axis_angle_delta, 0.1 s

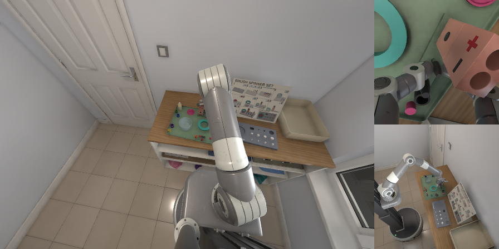R 699 88 916, 14 5 -99, 94 32 14, 9, tips 0 -17 176, 30 121 160, 0 16 178, -30 120 161. Base. Camera 11 166 1724, 56 7 -83, 13 -99 0

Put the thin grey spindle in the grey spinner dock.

position: 0.0 0.0 0.3; gripper: 0.0; thumb: 0.0 0.9 -0.4; index: 0.0 -0.7 0.6; middle: 0.0 -1.4 -0.6; ring: 0.0 -0.7 0.5
base: 0.0 0.0 0.0
